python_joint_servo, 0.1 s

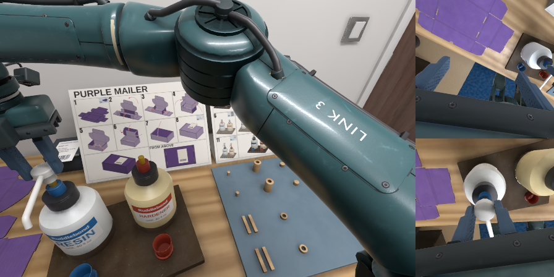R joints 115 -19 -97 53 118 -92 68, 422 170 251, 0 0 -100, 6 -100 0, 32. L joints -19 131 35 70 125 -111 15, 412 442 423, 0 0 -100, 16 -99 0, 110. Torso joints 344. Base. Head -19 36. Camera 112 -28 487, 76 -26 -59, -32 -95 0
right.servo_j([2.010, -0.337, -1.698, 0.925, 2.064, -1.611, 1.183])
right.gripper.move(0.032)
left.servo_j([-0.333, 2.293, 0.614, 1.215, 2.181, -1.932, 0.266])
left.gripper.move(0.110)
torso.move(0.344)
base.move(0.000, 0.000, 0.000)
head.move(-0.328, 0.637)

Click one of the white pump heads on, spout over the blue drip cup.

right.servo_j([2.003, -0.336, -1.702, 0.932, 2.060, -1.604, 1.186])
right.gripper.move(0.022)
left.servo_j([-0.335, 2.294, 0.614, 1.213, 2.181, -1.932, 0.265])
head.move(-0.326, 0.636)
